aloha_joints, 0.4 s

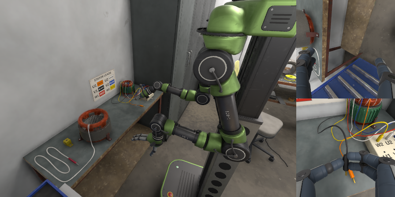R joints 1 -7 105 31 -50 77, 597 -226 903, 70 -29 -65, -31 -95 9, 6, tips 0 -12 128, 12 11 130, -12 11 130. L joints 0 -32 129 0 -98 0, 350 221 869, 64 0 -77, -77 0 -64, 126, tips 0 75 145, 12 -74 147, -12 -74 147. Torso joints 676. Base. Camera 101 746 1578, 32 -78 -53, -92 -38 0
[-0.002, -0.550, 2.254, 0.000, -1.705, 0.004, 1.00, 0.000, 0.075, 0.145, 0.012, -0.074, 0.147, -0.012, -0.074, 0.147, 0.021, -0.117, 1.837, 0.547, -0.877, 1.342, 0.05, 0.000, -0.012, 0.128, 0.012, 0.011, 0.130, -0.012, 0.011, 0.130, 0.676, 0.000, 0.000, 0.000]

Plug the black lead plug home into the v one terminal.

[-0.003, -0.550, 2.254, -0.001, -1.705, 0.005, 1.00, 0.000, 0.075, 0.145, 0.012, -0.074, 0.147, -0.012, -0.074, 0.147, 0.296, -0.199, 1.749, 1.013, -0.688, 0.610, 0.00, 0.000, -0.005, 0.124, 0.012, 0.006, 0.127, -0.012, 0.005, 0.127, 0.676, 0.000, 0.000, 0.000]
